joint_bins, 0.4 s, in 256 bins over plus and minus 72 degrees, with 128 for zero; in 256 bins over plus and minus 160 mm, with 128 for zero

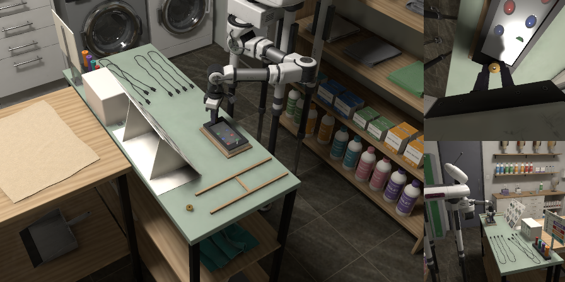R joints -95 94 85 134 83 91 20, 544 156 56, 0 -1 -100, 86 50 -1, 24. Torso joints 623. Base. Camera 1572 1233 1287, -51 -54 -68, -74 68 2

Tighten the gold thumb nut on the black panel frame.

128 125 127 128 130 131 217 1 128 128 128 128
